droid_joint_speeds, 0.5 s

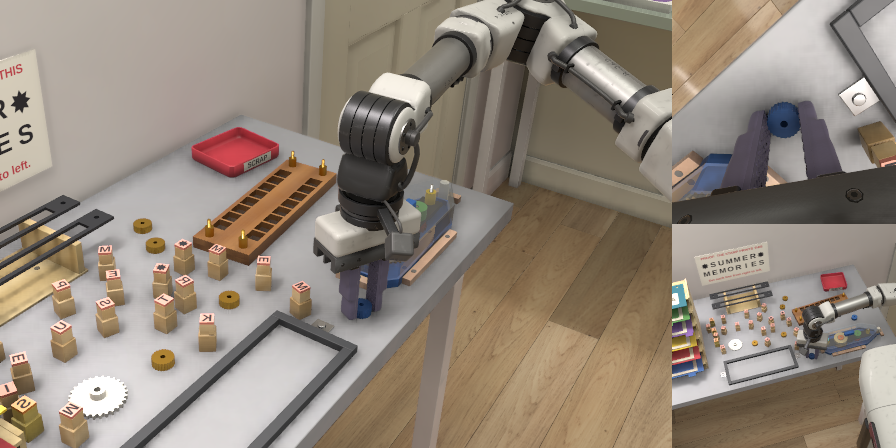R joints 19 105 -86 122 -76 85 -61, 532 278 15, 0 0 -100, 28 96 0, 23. Torso joints 486. Camera 60 888 602, 55 -65 -53, -74 -67 5

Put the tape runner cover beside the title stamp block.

[0.00, 0.02, 0.03, -0.01, 0.03, 0.02, -0.01, 0.65, 0.000]
